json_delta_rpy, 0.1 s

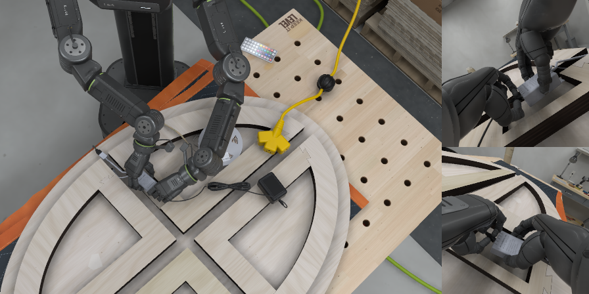R 666 102 73, 22 25 -94, 77 -64 1, 35, tips 11 15 104, 20 61 105, 6 62 105, -9 36 47, -18 35 42. L 698 133 62, 12 -46 -88, -62 66 -43, 1, tips 13 -26 90, 17 -43 91, 6 -38 52, -8 -36 47, -18 -35 43. Camera 1196 257 1643, -39 4 -92, -5 100 6

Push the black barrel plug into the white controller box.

{"right": {"grip": 0.24}, "left": {"grip": 0.00, "thumb": {"thumb_x": 0.7, "thumb_y": -1.7, "thumb_z": -0.7}}}
